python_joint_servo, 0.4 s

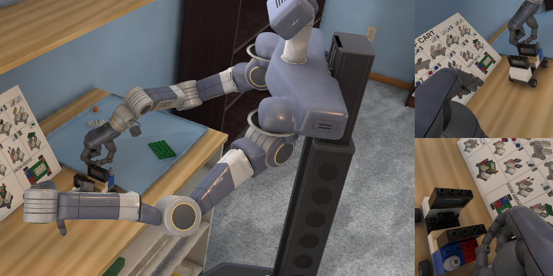R joints 16 57 -68 87 31 -75 38, 552 18 92, 3 1 -100, 93 37 3, 4, tips 18 33 106, 18 59 108, 6 44 63, -10 42 56, -22 42 51. L joints 42 73 -38 33 90 -101 -67, 583 337 170, -11 -34 -94, -50 83 -24, 96, tips 15 12 123, 21 -106 124, 4 -106 125, -13 -107 122, -28 -104 102. Torso joints 488. Base. Camera 258 1388 1098, -1 -85 -53, -99 -5 11
right.servo_j([0.275, 1.002, -1.193, 1.524, 0.543, -1.316, 0.655])
right.gripper.move(0.004)
right.move_thumb(0.018, 0.033, 0.106)
right.move_index(0.018, 0.059, 0.108)
right.move_middle(0.006, 0.044, 0.063)
right.move_ring(-0.010, 0.042, 0.056)
right.move_little(-0.022, 0.042, 0.051)
left.servo_j([0.728, 1.280, -0.656, 0.575, 1.576, -1.766, -1.173])
left.gripper.move(0.096)
left.move_thumb(0.015, 0.012, 0.123)
left.move_index(0.021, -0.106, 0.124)
left.move_middle(0.004, -0.106, 0.125)
left.move_ring(-0.013, -0.107, 0.122)
left.move_little(-0.028, -0.104, 0.102)
torso.move(0.488)
base.move(0.000, 0.000, 0.000)

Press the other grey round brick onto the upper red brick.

right.servo_j([0.297, 0.971, -1.210, 1.543, 0.498, -1.283, 0.668])
right.gripper.move(0.000)
right.move_thumb(0.018, 0.037, 0.104)
right.move_index(0.019, 0.052, 0.105)
right.move_ring(-0.011, 0.042, 0.056)
right.move_little(-0.021, 0.042, 0.051)
left.servo_j([0.728, 1.281, -0.656, 0.574, 1.576, -1.766, -1.174])
